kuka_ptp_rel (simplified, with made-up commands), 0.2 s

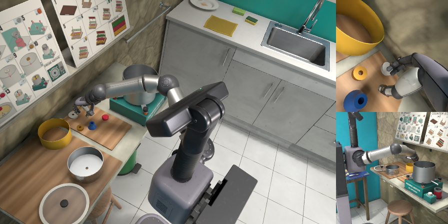R joints 114 29 49 80 -84 -34 34, 632 -80 76, 0 0 -100, 95 32 0, 32, tips 12 17 104, 19 62 105, 6 62 105, -8 34 55. Torso joints 754. Base. Camera -54 388 1020, 31 -60 -74, -79 -60 16

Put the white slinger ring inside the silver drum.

PTP_REL {A1 -4.68, A2 -3.37, A3 2.21, A4 -8.54, A5 3.69, A6 -0.32, A7 -5.85}
GRIP(58.1)
SET_thumb({thumb_x 0.4, thumb_y -9.5, thumb_z 0.0})
SET_index({index_x 0.0, index_y 9.1, index_z 0.0})
SET_middle({middle_x 0.0, middle_y 9.0, middle_z 0.8})
